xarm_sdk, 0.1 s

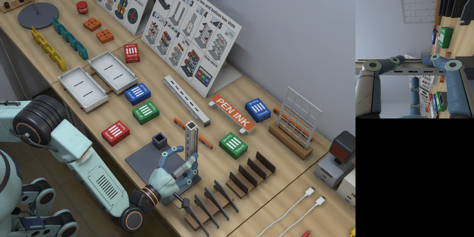R 449 -492 992, 99 11 4, -2 53 -85, 50, tips 0 -31 145, 25 11 144, -35 22 147. Base. Camera -11 -1009 2062, 39 48 -79, 77 -64 -1
arm.set_servo_cartesian([448.6, -492.0, 992.4, -87.1, 31.9, -81.8])
arm.set_gripper_position(298)
arm.move_thumb(0.0, -30.8, 145.5)
arm.move_index(24.5, 11.1, 144.4)
arm.move_middle(-34.7, 21.7, 146.6)
base.move(0.0, 0.0, 0.0)

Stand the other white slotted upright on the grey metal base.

arm.set_servo_cartesian([448.6, -491.9, 992.6, -87.1, 31.9, -81.8])
arm.set_gripper_position(334)
arm.move_thumb(0.0, -35.5, 146.3)
arm.move_index(31.5, 18.1, 146.4)
arm.move_middle(-31.7, 18.5, 146.8)
